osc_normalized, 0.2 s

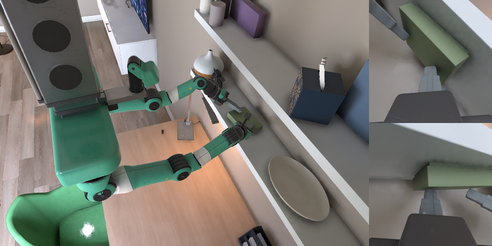R 706 -63 710, 78 44 -44, -43 89 14, 0. L 702 43 713, 70 -50 -51, -21 54 -82, 0. Base. Camera 57 -735 1624, 29 63 -73, 93 -38 4

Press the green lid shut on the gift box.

[0.000, 0.000, 0.000, 0.000, 0.000, 0.000, 0.95, 0.000, 0.000, 0.000, 0.000, 0.000, 0.000, 0.93, 0.000, 0.000, 0.000]
